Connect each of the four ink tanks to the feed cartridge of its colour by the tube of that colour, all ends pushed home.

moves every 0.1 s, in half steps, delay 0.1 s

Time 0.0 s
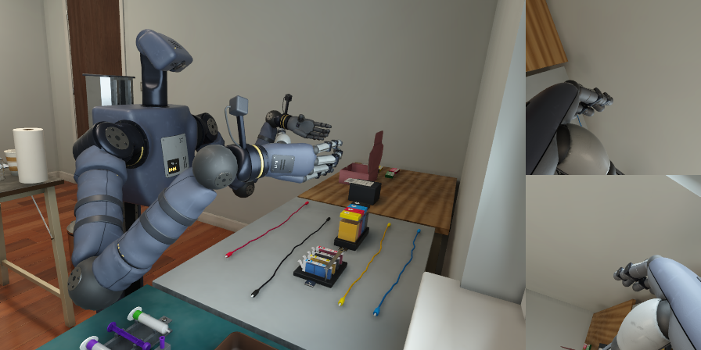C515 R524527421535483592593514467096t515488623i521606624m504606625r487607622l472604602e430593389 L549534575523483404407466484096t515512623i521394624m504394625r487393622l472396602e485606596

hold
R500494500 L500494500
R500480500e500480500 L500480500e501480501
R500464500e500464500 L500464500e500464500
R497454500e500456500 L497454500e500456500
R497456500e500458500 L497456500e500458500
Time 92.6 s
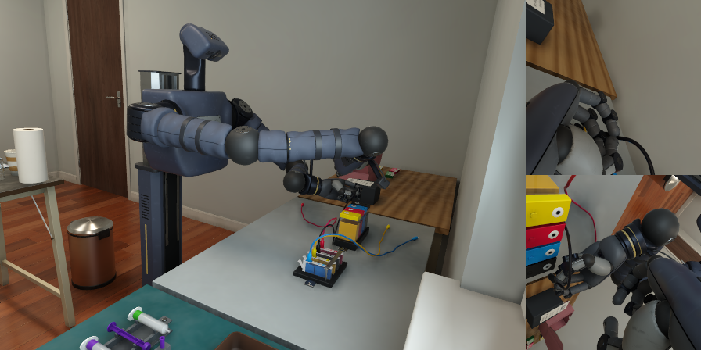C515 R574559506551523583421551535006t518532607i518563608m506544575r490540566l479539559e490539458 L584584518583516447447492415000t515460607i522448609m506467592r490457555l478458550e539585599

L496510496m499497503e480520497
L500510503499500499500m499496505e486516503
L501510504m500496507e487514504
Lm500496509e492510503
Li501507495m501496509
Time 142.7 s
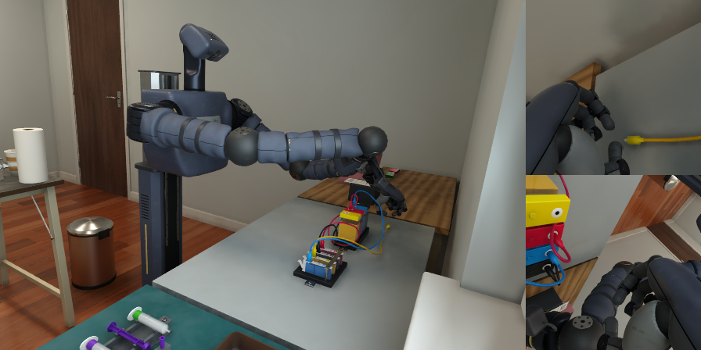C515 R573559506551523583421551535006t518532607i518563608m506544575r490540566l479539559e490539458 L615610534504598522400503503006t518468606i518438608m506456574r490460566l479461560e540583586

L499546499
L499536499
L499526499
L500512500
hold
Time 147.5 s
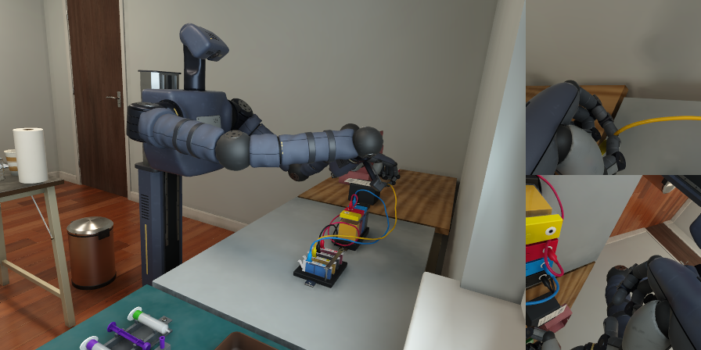C515 R568559499552523583422551535006t518532607i518563608m506544575r490540566l479539559e485541450 L607578530522597488405519477000t517461607i519448608m507456569r490459562l479460556e540583587

R468500461 L423446467454472478500m500500501
R470500462 L422468463454472478500
R471500467 L422486457456472477500r500501501e450542468
R474500469 L423504453456472477500e442544471
R475500471 L426518450453472477500e433546471
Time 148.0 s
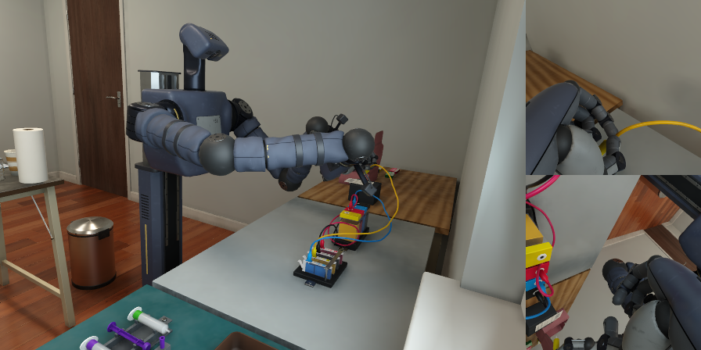C515 R559559488552523583422551535006t518532607i518563608m506544575r490540566l479539559e476542440 L586564518552574458421522442000t517461607i519448608m507457570r490459563l479460557e527595577

R478498473 L433532449453474477500
R480498475 L443542447456474477500
R484500479 L455552446456474477500
R487502482 L467556445457474478500r499499499e454518481
R487500485 L479554452462478482500e484502485
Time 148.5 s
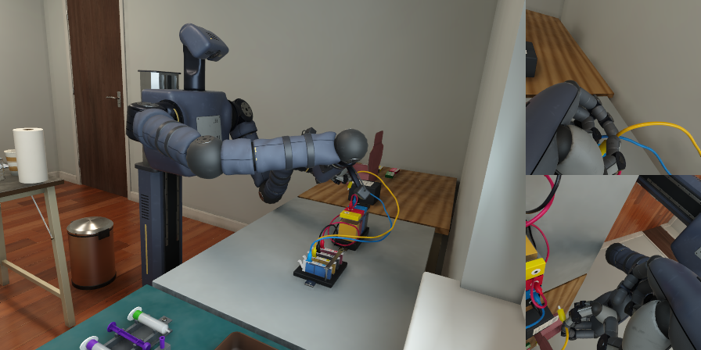C515 R554559481551523583422551535006t518532607i518563608m506544575r490540566l479539559e471543435 L572574504577540450442508419000t517461607i519448608m507457570r490460563l479460557e509604570

R488500486 L491548461467482485500m500500499l500500499e501494484
R491500492 L498538470476486488500e505492486
R493500493 L503526480481490490500e505492486
L503516489e504494493
R499500499 L501506496496498499500
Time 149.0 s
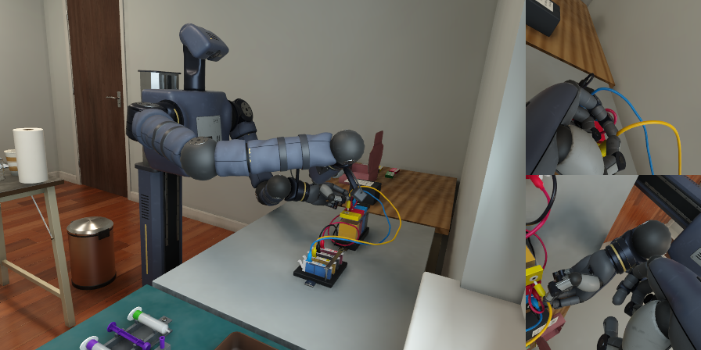C515 R551559478552523583422551535006t518532607i518563608m506544575r490540566l479539559e469543434 L571583495587517454455494411000t517461607i519448608m507457569r490459562l478460556e510602567

hold
hold
hold
hold
R512500514
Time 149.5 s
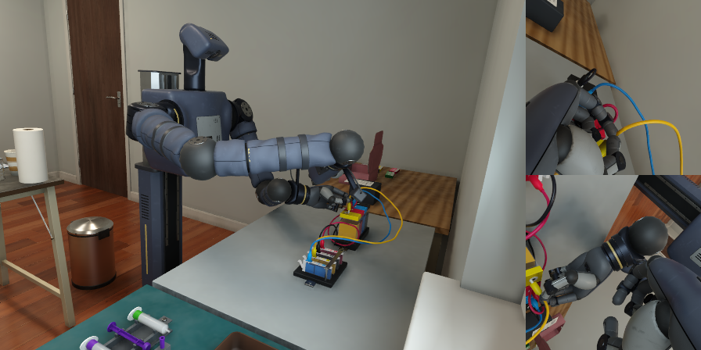C515 R551559478551523583421551535006t518532607i518563608m506544575r490540566l479539559e469543434 L571583495588517455455493411000t517461607i519448608m507457569r490459562l478460556e510602567

R525500532
R543500553
R556500568
R561498575
R559498574
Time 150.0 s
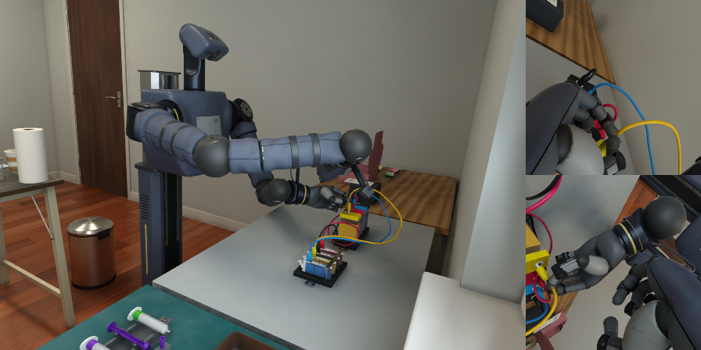C515 R560559488551523583421551535006t518532607i518563608m506544575r490540566l479539559e477542441 L571583495588517455455493411000t517461607i519448608m507457569r490459562l478460556e510602567

R552498564
R542500552
R529500536
R519500524
R510500513
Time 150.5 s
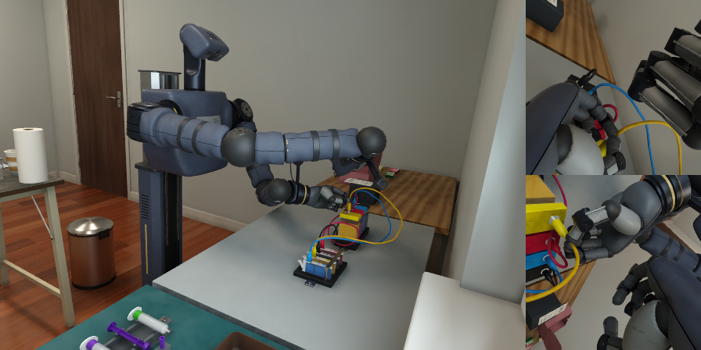C515 R572559504551523583421551535006t518532607i518563608m506544575r490540566l479539559e489539456 L571583495588517455455493411000t517461607i519449608m507457569r490459562l478460556e510602567

hold
hold
hold
L500502506506502506500e511496505
L500506508511502511500e514496508
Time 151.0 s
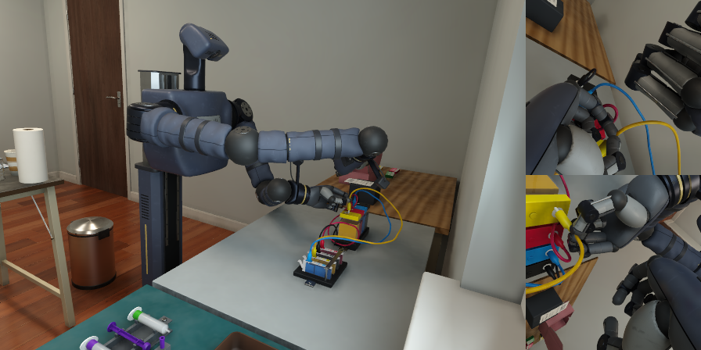C515 R573559506551523583421551535006t518532607i518563608m506544575r490540566l479539559e490539458 L571583495587518455455493411000t517461607i519449608m507457569r490459562l478460556e511602567

L499510507
L499512504503500503500
L500512500
L500514500
L501516499
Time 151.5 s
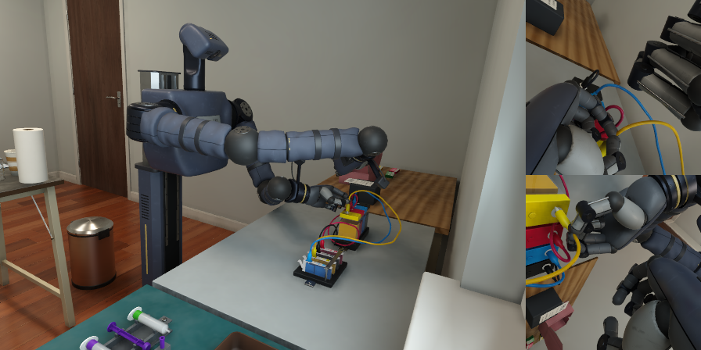C515 R573559506551523583422551535006t518532607i518563608m506544575r490540566l479539559e490539458 L571585496586523455455495411000t517461606i519449608m507457569r490459562l478460556e511602568

L501514499m500500501l501500500
Ll501500501
hold
Lr500500501
L501512496
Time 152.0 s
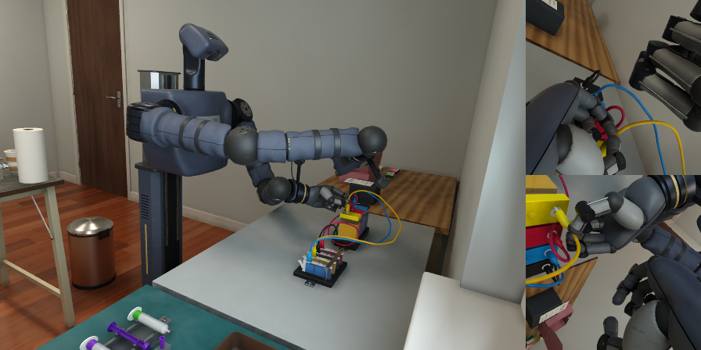C515 R573559506551523583422551535006t518532607i518563608m506544575r490540566l479539559e490539458 L571585497586523455455495411000t518461606i519448608m507457570r490459563l479460557e511602568

L501502496
L500490497
L501484499
L500484500
hold
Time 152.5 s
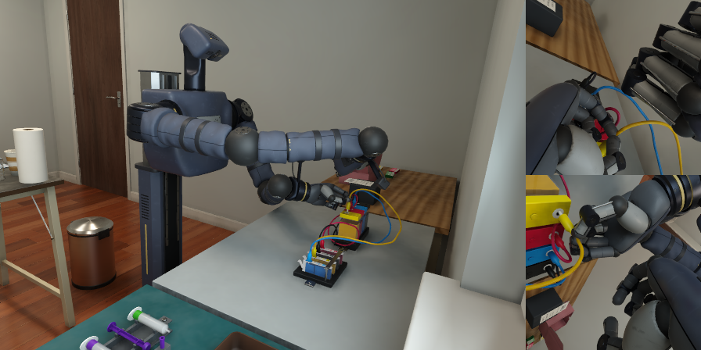C515 R573559506551523583421551535006t518532607i518563608m506544575r490540566l479539559e490539458 L571583496586524455455495411000t517461607i519448608m507457570r490459563l479460557e512602567

L500496500r500500499
Ll500500499
hold
L499502501503500500500m500500499
L499506504514500503500
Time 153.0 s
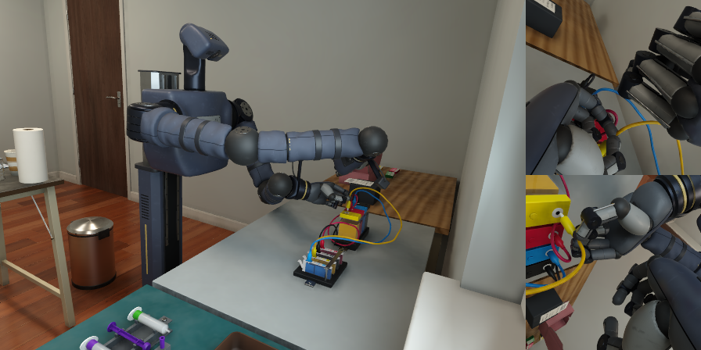C515 R573559506551523583421551535006t518532607i518563608m506544575r490540566l479539559e490539458 L571582496586524455455496411000t517461607i519448608m507457570r490459562l479460556e512602567

L502512507524500504500
L503514506517500503500
L501514501
L500512500e503500503
L497514500
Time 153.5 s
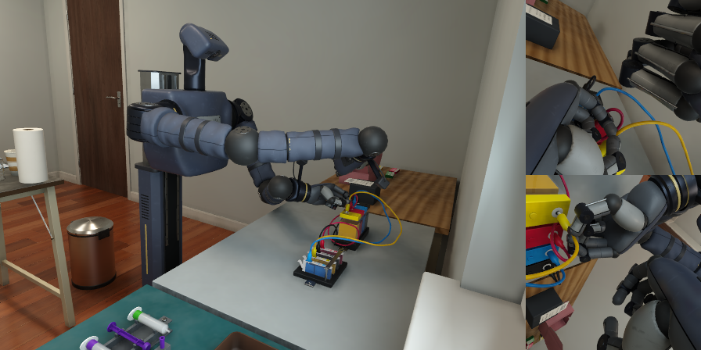C515 R573559506551523583421551535006t518532607i518563608m506544575r490540566l479539559e490539458 L571585497585530458455505411000t517461607i519448608m507457569r490459562l479460556e512602568

hold
L501512499501500501500t501493497i502507496
L501512499r500500499
Lt500495498i500505497
Lm500500501r500500501
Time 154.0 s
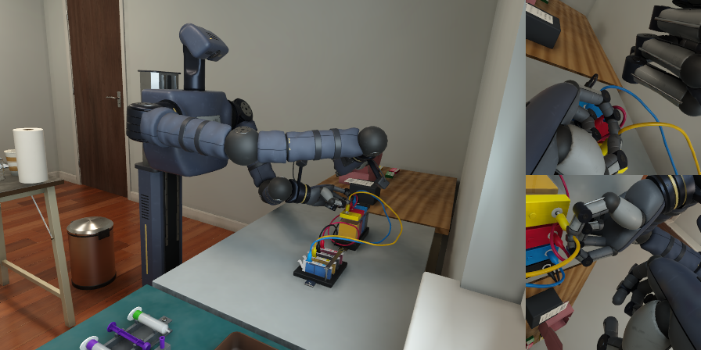C515 R573559506551523583421551535006t518532607i518563608m506544575r490540566l479539559e490539458 L571586497586531458455505411000t520460606i523449608m507457569r490459562l479460556e512602568

Lr500500501l500500501
hold
Lt500494497i500507496
hold
L499508499500500500500t500493496i500508495
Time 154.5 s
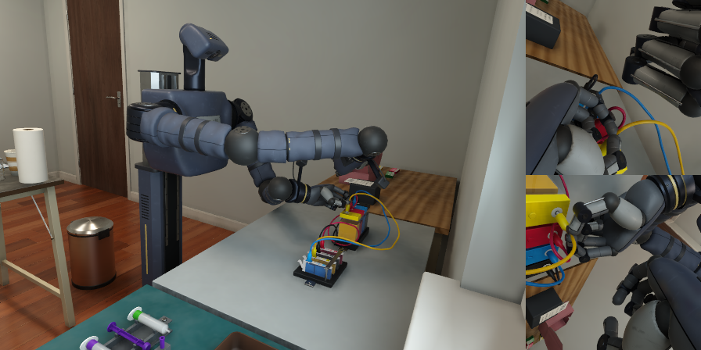C515 R573559506551523583421551535006t518532607i518563608m506544575r490540566l479539559e490539458 L571586498586530458455505411000t518460607i520447609m507457570r490459563l478460557e513602568

L499510499497500492500
L496512499491500483500t501492496i502509495m500500499r500500499l501500499
L494512497490500479500
L494514497490500479500t501490495i502510494
L497520497493500487500
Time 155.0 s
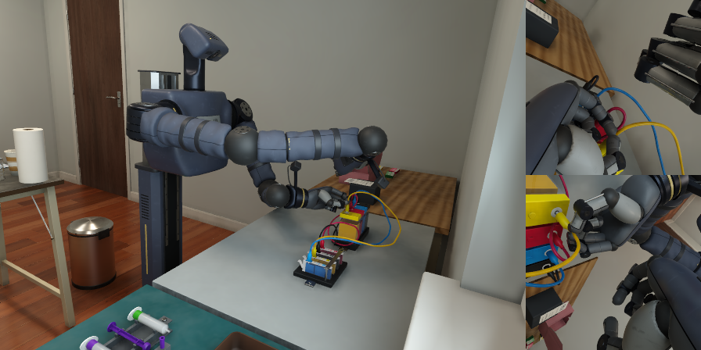C515 R573559506551523583422551535006t518532607i518563608m506544575r490540566l479539559e490539458 L570586497589516457456506411000t518461607i519448608m507457569r490459562l479461556e512602570

L501526499t501489494i502512493r500500499
L501532499
L503538500t501488493i502513492m500500499l500499499
L503544500
L503548500t501487492i503514491
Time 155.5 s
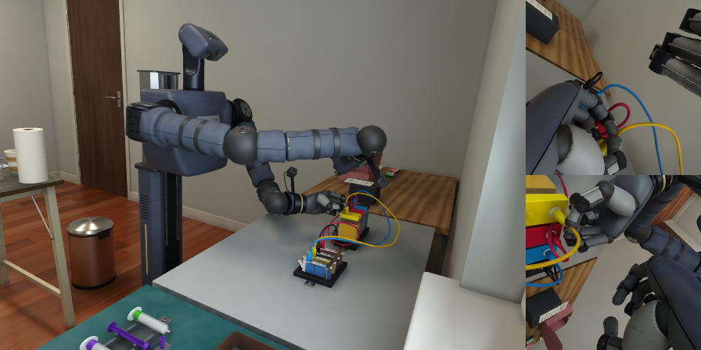C515 R573559506551523583422551535006t518532607i518563608m506544575r490540566l479539559e490539458 L570588497589510456456505410000t519461607i519447609m507457569r490459561l479460555e511603571

Lt500489494i502512492r500500499
Lt500492496i502509495
L500534500t499495497i501506496m499500501r500500501l500500501e502504507
L501520501
R506502497 L501510501
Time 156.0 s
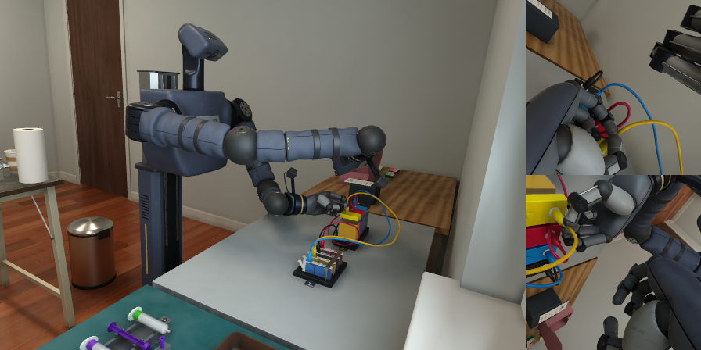C515 R573559506552523583422551535006t518532607i518563608m506544575r490540566l479539559e490539458 L570588497589510456456505410000t519461607i519447609m506457569r490459561l478460555e511603571

L500502500t499493497i501507496m500500501r500500501l501501501
L499500501i501508496
Lt500492496i502509495
L500502500
Lt500491495i502510494r500500499l500500499
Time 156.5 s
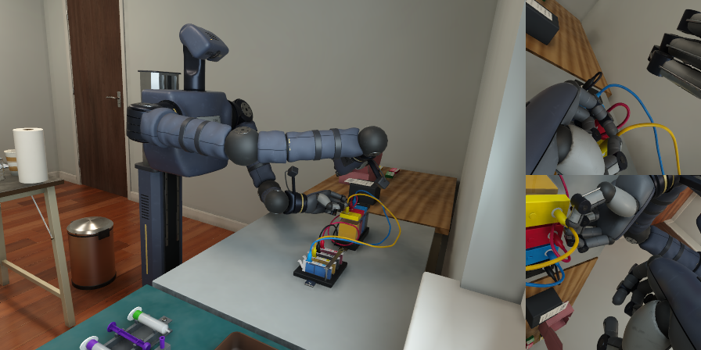C515 R573559506551523583421551535006t518532607i518563608m506544575r490540566l479539559e490539458 L570587497589513457456505410000t519462607i521447609m506457570r490459562l479461557e512603571

Lt500490495i501510493m500500499
Lt500489494i501511492r500500498l500499499
Lm500499498r500499498l500499499
Lt501488493i503512492
hold
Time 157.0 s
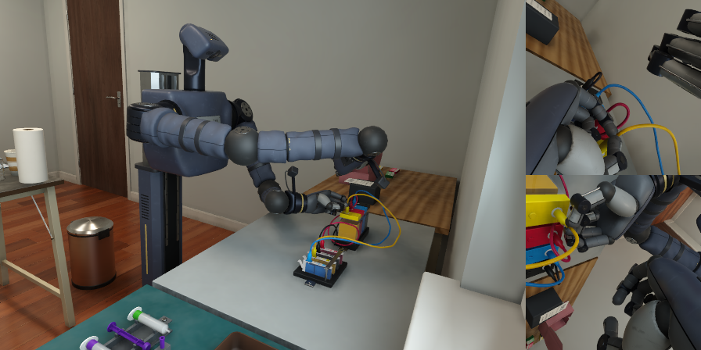C515 R573559506551523583421551535006t518532607i518563608m506544575r490540566l479539559e490539458 L570587497589512457456505410000t518461607i519447609m506456568r490458560l478460555e512603571

Rt500496500i500503500 Lt501487493i503513491
Rt499492501i499507500 Lt500492495i502507494m500501501r500501501
Lt499503500i500494498m500501503r500502503l501501502
Rt499496500 Lt498513501i498485499m500500505r500502504l501501504
Rt500499499 Lt498514499i497484499m500500505
